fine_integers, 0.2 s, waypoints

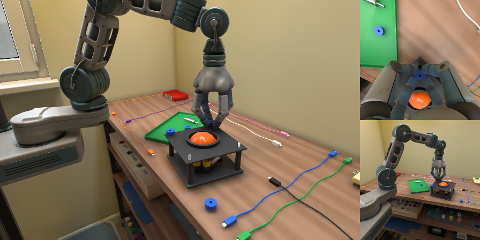R 492 -347 97, 0 0 -100, -19 -98 0, 18, tips 0 -18 157, 18 0 157, 0 19 157, -19 0 157. Base. Camera 95 -787 345, 50 78 -38, 83 -55 -3
49241,-34663,9715,31268,-3027,-31,1761,0,-1770,15679,1777,0,15738,0,1891,15711,-1886,0,15703,0,0,0

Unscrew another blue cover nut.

49176,-34739,9805,31046,4763,-30,306,0,-660,15175,-35,0,14828,0,85,14771,-165,0,14771,-2,-1,-3
